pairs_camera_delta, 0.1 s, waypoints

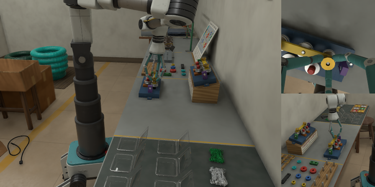R 78 -81 1252, -5 90 44, -33 40 -85, 22, tips 0 -17 198, 14 8 199, -16 11 198. Base. Camera 544, 0 -91 -42

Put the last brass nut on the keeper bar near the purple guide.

position x=+0 y=+3 z=-1 rotation rx=-2.4 ry=+39.1 rz=+18.9 grip=-14 thumb thumb_x=-1 thumb_y=+18 thumb_z=-6 index index_x=-28 index_y=-12 index_z=-11 middle middle_x=+30 middle_y=-17 middle_z=-13 | base forward=+0 left=+0 turn_left=+0.0
